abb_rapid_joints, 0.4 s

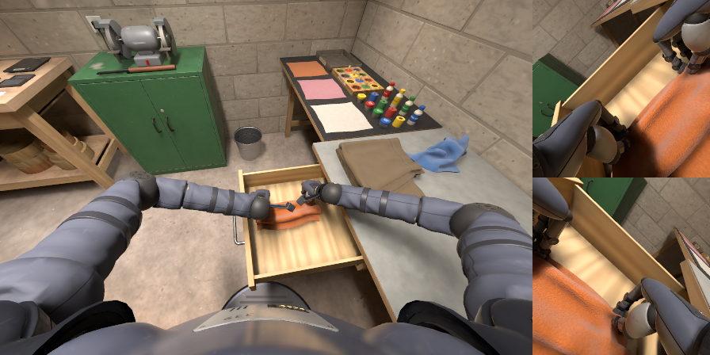R joints 53 45 -92 96 23 -43 64, 525 -173 686, 0 0 -100, 96 28 0, 2, tips 15 34 125, 21 50 126, 8 51 127, -13 48 121, -27 49 109. L joints 63 17 -110 94 20 -69 102, 484 5 686, 0 0 -100, -100 3 0, 1, tips 15 -33 124, 21 -49 125, 2 -48 125, -12 -47 121, -28 -49 109. Torso joints 664. Base. Head 0 53. Camera 123 0 1367, 61 0 -79, 0 -100 0
T_ROB_R: MoveAbsJ [53.0,45.1,-91.8,96.1,22.9,-42.8,63.6], vmax, fine, tool0;
T_ROB_R: g_MoveTo 1.8;
T_ROB_R: Set_thumb [15.4,33.5,124.9];
T_ROB_R: Set_index [20.7,50.1,125.5];
T_ROB_R: Set_middle [8.5,50.5,126.6];
T_ROB_R: Set_ring [-13.1,47.6,121.4];
T_ROB_R: Set_little [-27.2,49.2,108.7];
T_ROB_L: MoveAbsJ [63.2,17.0,-110.2,94.0,19.8,-69.2,102.2], vmax, fine, tool0;
T_ROB_L: g_MoveTo 0.6;
T_ROB_L: Set_thumb [14.5,-32.8,124.1];
T_ROB_L: Set_index [20.9,-48.7,125.1];
T_ROB_L: Set_middle [2.4,-48.1,125.3];
T_ROB_L: Set_ring [-12.4,-47.0,121.4];
T_ROB_L: Set_little [-27.8,-49.1,109.4];
Set_torso [663.7];
Set_base [0.0,0.0,0.0];
Set_head [0.0,52.7];

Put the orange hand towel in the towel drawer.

T_ROB_R: MoveAbsJ [53.1,45.2,-91.8,96.3,23.1,-43.0,63.4], vmax, fine, tool0;
T_ROB_R: g_MoveTo 0.0;
T_ROB_R: Set_thumb [19.6,69.4,107.3];
T_ROB_R: Set_index [19.2,31.1,116.2];
T_ROB_R: Set_middle [4.8,38.1,119.4];
T_ROB_R: Set_ring [-12.9,47.8,121.1];
T_ROB_R: Set_little [-27.1,49.1,108.7];
T_ROB_L: MoveAbsJ [63.2,17.0,-110.2,94.0,19.9,-69.3,102.0], vmax, fine, tool0;
T_ROB_L: g_MoveTo 0.1;
T_ROB_L: Set_thumb [19.5,-68.8,108.1];
T_ROB_L: Set_index [18.2,-29.4,116.1];
T_ROB_L: Set_middle [5.0,-37.5,119.8];
T_ROB_L: Set_ring [-12.3,-46.8,121.4];
T_ROB_L: Set_little [-27.7,-49.0,109.4];
Set_head [-0.1,52.7];
